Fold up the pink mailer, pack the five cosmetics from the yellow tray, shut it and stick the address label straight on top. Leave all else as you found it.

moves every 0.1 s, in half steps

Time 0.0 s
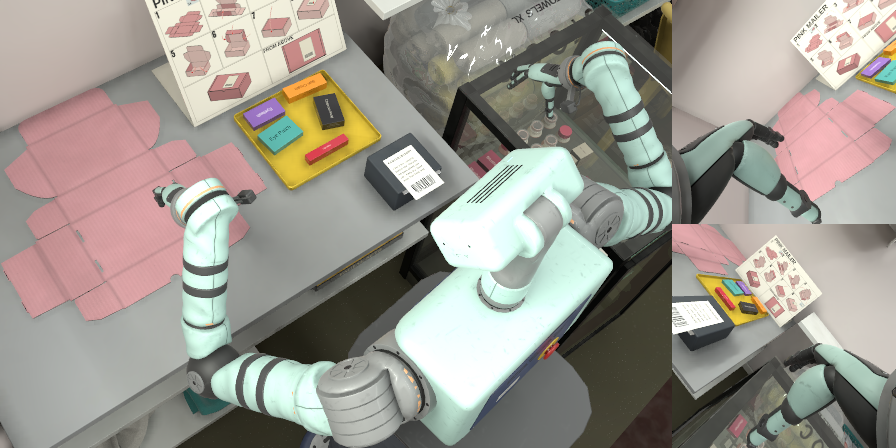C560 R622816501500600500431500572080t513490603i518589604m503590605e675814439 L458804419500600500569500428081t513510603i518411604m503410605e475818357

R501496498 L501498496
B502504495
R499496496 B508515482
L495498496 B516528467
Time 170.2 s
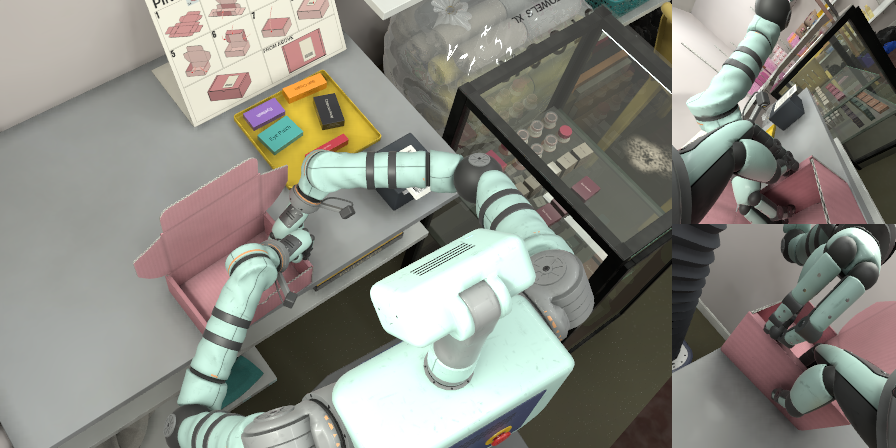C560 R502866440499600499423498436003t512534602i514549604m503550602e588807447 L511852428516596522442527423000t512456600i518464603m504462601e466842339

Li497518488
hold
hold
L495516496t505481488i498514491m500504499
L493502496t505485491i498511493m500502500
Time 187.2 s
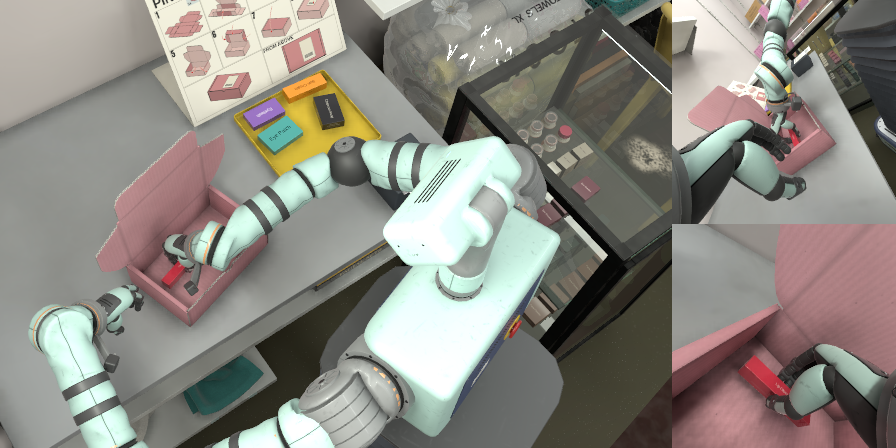C560 R451866428500600500420500560014t512524604i517551606m503552605e531809455 L435832385504600508455509411034t513484604i518437605m504437605e460810305

R503512503t500505499i500496499m500499500
Rt500499500i500501500m500501500
Rt500499500i500502500m500502500
Rt500499500i500502500m500502500
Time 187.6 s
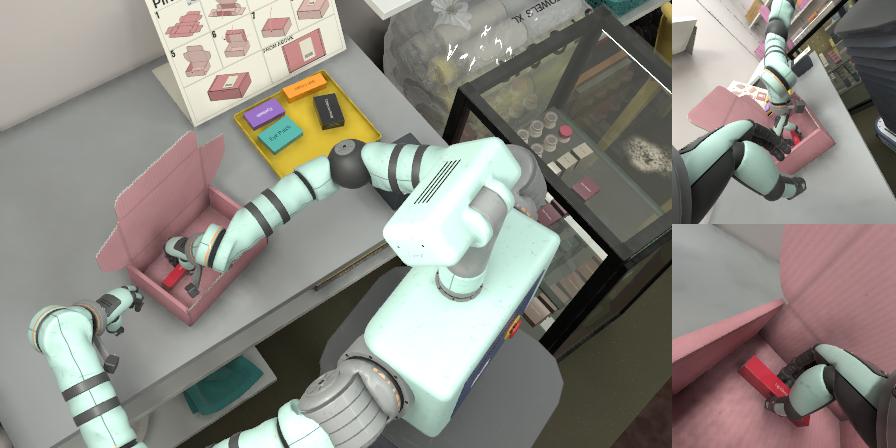C560 R451868428500600500420500560018t512522605i517552606m503553605e532810454 L434832385504600508455509411034t513484604i518437605m504437605e460810305

Rt500498500i500502500m500503500
Rt500495500i500507500m500505500
Rt500494500i500508500m500506500
Rt500497500
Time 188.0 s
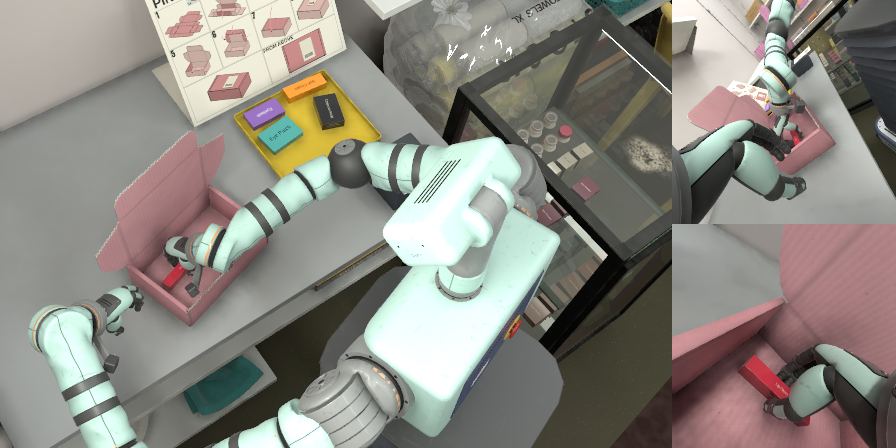C560 R451868428500600500420500560027t512518605i517558606m503558605e532810454 L434832385504600508455509411034t513484604i518437605m504437605e460810305

Ri501503500
hold
hold
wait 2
R507476498
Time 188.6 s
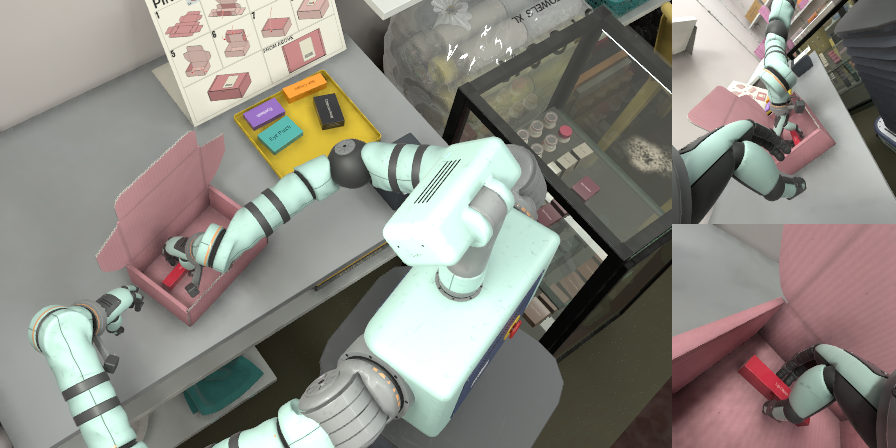C560 R451868428500600500420500560031t512517605i518561606m503561605e532810454 L434833385504600508455509411034t513484604i518437605m504437605e460810305

R513452493
R519426491
R527406494t501499500i500502500m500502500
R545406510500504500500t501493500i500507500m500508500e509466545
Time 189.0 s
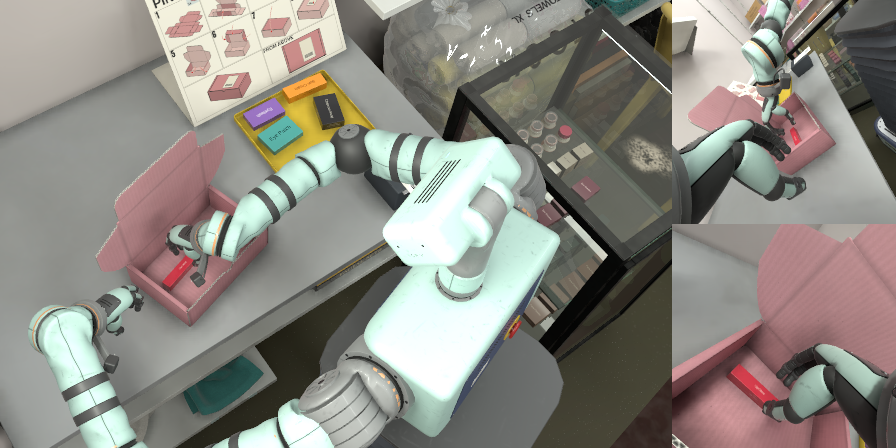C560 R454854427499600500420500560031t512517605i518561606m503561605e532806460 L434832385504600508455509411034t513484604i518437605m504437605e460810305

R567418535501508498500t500487500i500512500m500513500
R583448572501516498500t500483500i500516500m500517500
R593476604501524498500t500481500i500518500m500518500
R599492621499528497500t500482498i500516498m500518499
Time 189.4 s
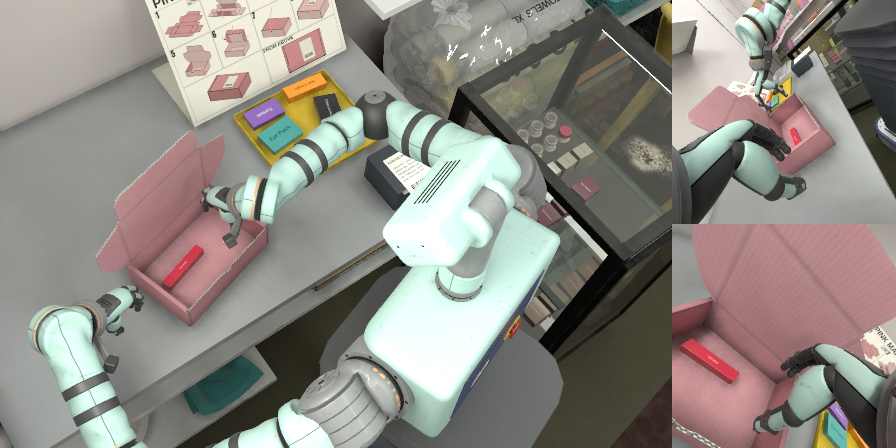C560 R473842445499600500429499571071t513497605i518582606m503581606e543802477 L434832385504600508455509411034t513484604i518437605m504437605e460810305

R598500624499528497500t500485496i500514496m500515498
R594502630501528496500i500508496
R591500633501528496500i500507497
R586500635501528498500
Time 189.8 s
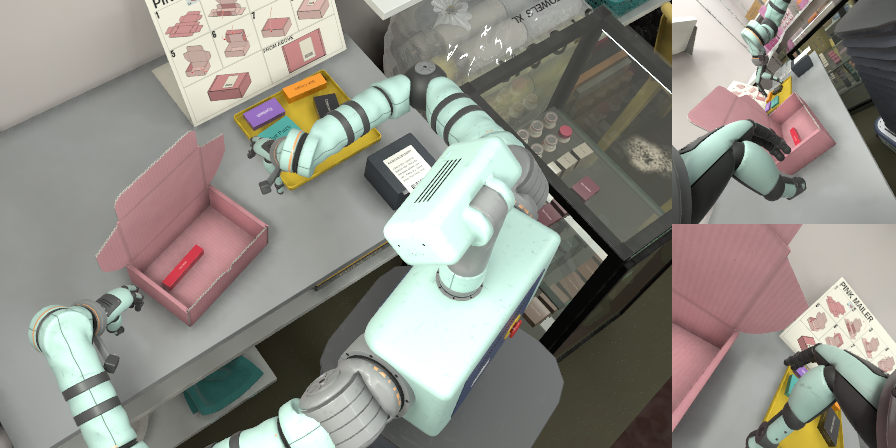C560 R493842473499600500445500584080t513486601i518589604m503593604e566800493 L435832385504600508455509411034t513484604i518437605m504437605e461810305

R583500639501528498500
R581498638501528498500
R579500637501526498500
R578510635500524500500
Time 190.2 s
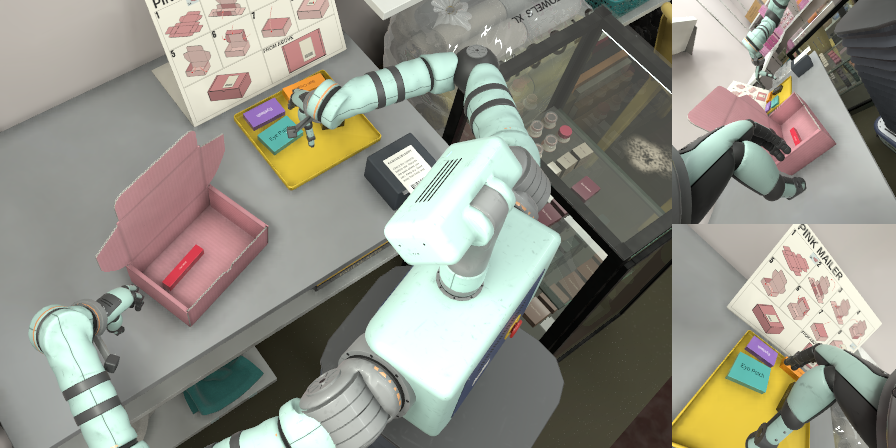C560 R510843504500600499463500593080t512486601i518590604m503593604e589795501 L435832385504600508455509411034t513484604i518437605m504437605e460810305

R574520627502522501500
R563536607502516501500
R550548582503510499500
R532544554
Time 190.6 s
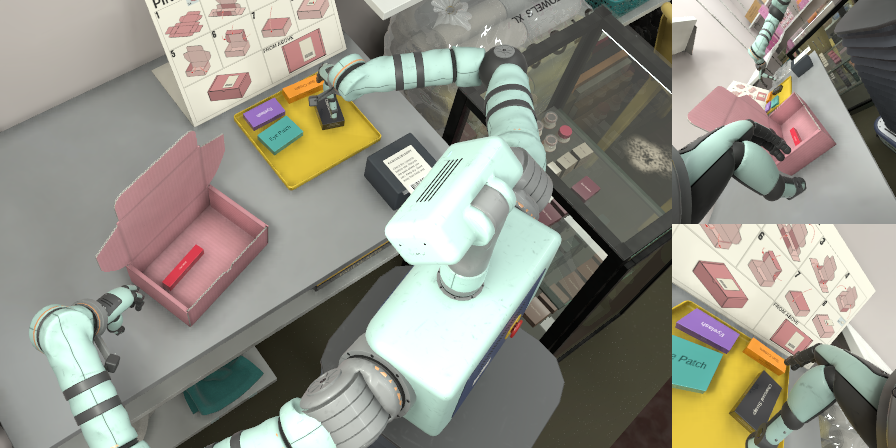C560 R522850524500600500473500596080t512486601i518590604m503593604e602794501 L435832385504600508455509411034t513484604i518437605m504437605e460810305

R515532526
R508516509
hold
hold
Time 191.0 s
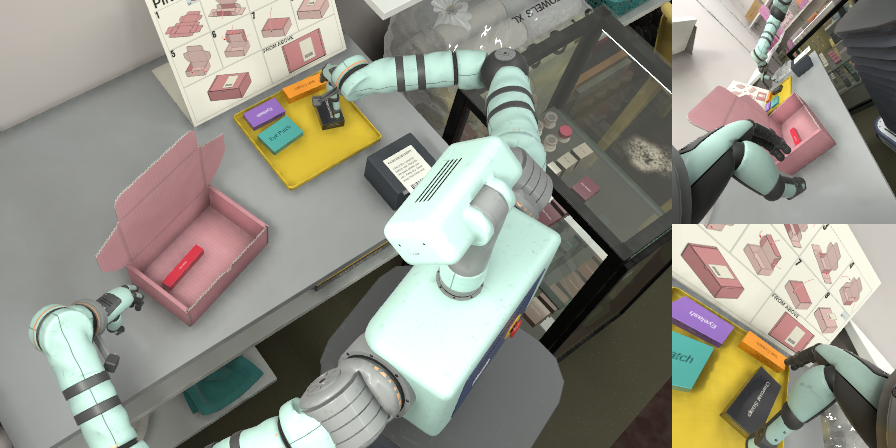C560 R524855528500600500473500596080t512486601i518590604m503593604e604796500 L435832385504600508455509411034t513484604i518437605m504437605e460810305

hold
R501498498i500503498
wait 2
R499498497
hold
